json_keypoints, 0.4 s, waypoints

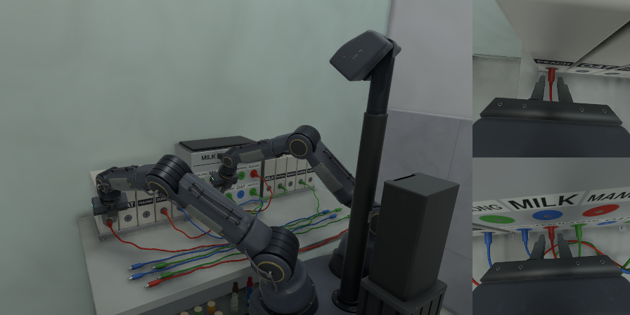R 634 66 112, 51 0 -86, 0 -100 0, 24. L 636 520 92, 50 0 -86, 0 -100 -1, 24. Base. Camera -468 657 632, 82 -50 -27, -52 -86 3
{"right": {"points": [573.1, 65.9, 215.6, 634.0, 88.3, 112.2, 634.0, 44.0, 112.2]}, "left": {"points": [575.4, 519.7, 195.6, 635.7, 498.3, 91.8, 635.8, 542.1, 92.0]}, "base": [0.0, 0.0, 0.000]}

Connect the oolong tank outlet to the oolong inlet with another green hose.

{"right": {"points": [542.7, 45.9, 301.0, 603.3, 66.1, 197.1, 601.8, 21.8, 197.1]}, "left": {"points": [544.1, 507.9, 237.0, 605.0, 488.0, 133.2, 603.9, 531.7, 133.4]}, "base": [0.0, -0.1, 0.000]}
